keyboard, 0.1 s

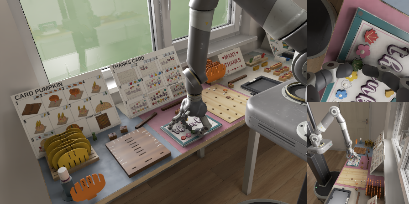R 113 679 865, -4 100 2, -81 -4 58, 16, tips 0 -22 158, 30 106 170, 0 17 161, -30 106 170. Base. Camera 701, -5 51 86, 99 10 0

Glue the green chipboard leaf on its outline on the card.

> f2 x15 index 0 1 -1 ring 0 1 -1
